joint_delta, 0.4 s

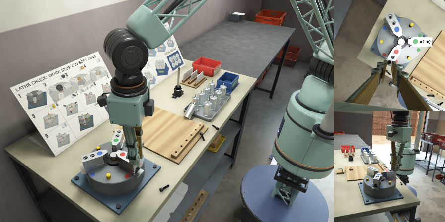R joints -60 42 85 0 53 36, 465 751 155, 0 0 -100, 40 -91 0, 18. Torso joints 77. Base. Camera 94 1133 701, 45 -67 -58, -83 -56 1

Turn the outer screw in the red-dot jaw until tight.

R502500501500499313500 B500500500
